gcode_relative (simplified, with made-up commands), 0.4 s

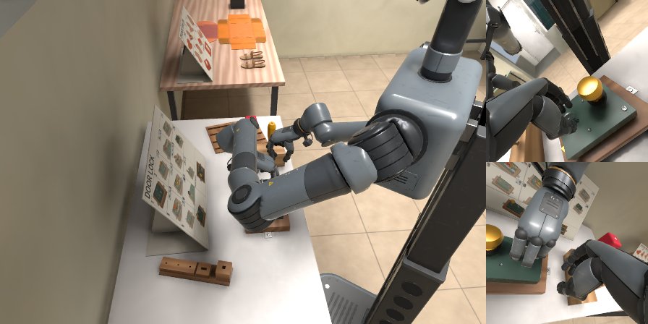R 424 -55 143, 1 1 -100, 98 18 1, 24, tips 17 26 124, 25 67 125, 6 67 125, -13 40 67. L 427 53 104, 0 -4 -100, 83 55 -2, 26, tips 17 -25 124, 25 -68 125, 6 -68 124, -13 -40 66. Base. Camera 22 803 1005, 40 -61 -69, -84 -54 -1

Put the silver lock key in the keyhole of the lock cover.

T1 G91 G1 X0.0 Y0.0 Z0.0 A0.0 B0.0 C0.0 S24.6
T2 G91 G1 X2.2 Y-3.5 Z-0.6 A3.9 B1.0 C4.6 S26.0
